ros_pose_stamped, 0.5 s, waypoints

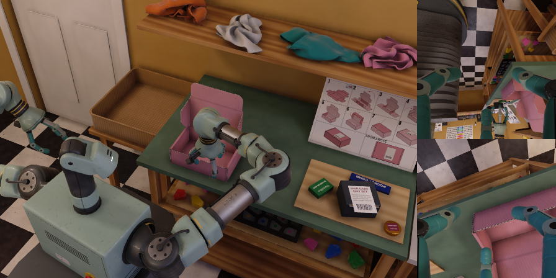R 506 -67 135, 17 4 -98, 66 73 15, 81, tips 0 -49 147, 42 24 147, -42 24 146. L 274 440 176, 23 -54 -81, 76 62 -20, 82, tips 0 49 147, 42 -24 147, -43 -25 147. Base. Camera -377 -585 1237, 62 37 -69, 52 -85 2
right_pose: {position: {x: 0.5062, y: -0.0669, z: 0.1346}, orientation: {x: 0.361, y: 0.928, z: 0.051, w: 0.073}}
right_gripper: {position: 0.0811}
right_thumb: {thumb_x: 0.0000, thumb_y: -0.0491, thumb_z: 0.1469}
right_index: {index_x: 0.0420, index_y: 0.0239, index_z: 0.1466}
right_middle: {middle_x: -0.0421, middle_y: 0.0236, middle_z: 0.1462}
left_pose: {position: {x: 0.2736, y: 0.4403, z: 0.1764}, orientation: {x: 0.380, y: 0.872, z: -0.215, w: 0.224}}
left_gripper: {position: 0.0817}
left_thumb: {thumb_x: 0.0000, thumb_y: 0.0487, thumb_z: 0.1467}
left_index: {index_x: 0.0420, index_y: -0.0240, index_z: 0.1465}
left_middle: {middle_x: -0.0428, middle_y: -0.0249, middle_z: 0.1467}
base: {forward: 0.0000, left: 0.0000, turn_left: 0.000}

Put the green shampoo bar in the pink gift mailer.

right_pose: {position: {x: 0.5256, y: -0.1582, z: 0.1533}, orientation: {x: -0.102, y: 0.994, z: 0.008, w: 0.043}}
right_gripper: {position: 0.0815}
right_thumb: {thumb_x: 0.0000, thumb_y: -0.0494, thumb_z: 0.1472}
right_index: {index_x: 0.0424, index_y: 0.0244, index_z: 0.1465}
right_middle: {middle_x: -0.0423, middle_y: 0.0239, middle_z: 0.1462}
left_pose: {position: {x: 0.2735, y: 0.4408, z: 0.1756}, orientation: {x: 0.379, y: 0.871, z: -0.215, w: 0.225}}
left_gripper: {position: 0.0820}
left_thumb: {thumb_x: 0.0000, thumb_y: 0.0490, thumb_z: 0.1467}
left_index: {index_x: 0.0428, index_y: -0.0242, index_z: 0.1464}
left_middle: {middle_x: -0.0425, middle_y: -0.0247, middle_z: 0.1467}
base: {forward: 0.0000, left: 0.0001, turn_left: 0.000}
